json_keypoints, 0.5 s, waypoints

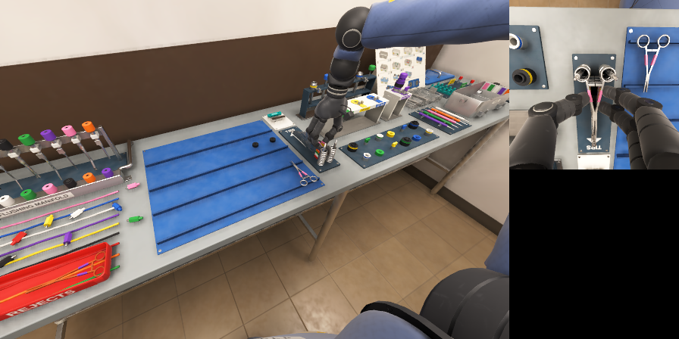R 677 -422 78, 0 2 -100, -15 99 2, 16, tips 0 -18 176, 15 22 178, -15 18 177. Base. Head -14 44. Camera 135 -27 537, 69 -17 -70, -24 -97 0
{"arm": {"points": [677.5, -424.4, 197.9, 679.8, -439.5, 77.5, 674.6, -404.2, 78.3], "thumb": [0.0, -18.2, 176.4], "index": [15.2, 22.3, 177.8], "middle": [-15.2, 17.7, 177.4]}, "base": [0.0, 0.0, 0.000], "head": [-0.246, 0.770]}

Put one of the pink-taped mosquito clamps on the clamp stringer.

{"arm": {"points": [677.5, -424.4, 197.4, 681.4, -450.6, 76.7, 672.9, -393.0, 78.0], "thumb": [0.0, -31.7, 176.5], "index": [15.2, 31.1, 177.8], "middle": [-15.2, 28.7, 177.4]}, "head": [-0.244, 0.771]}
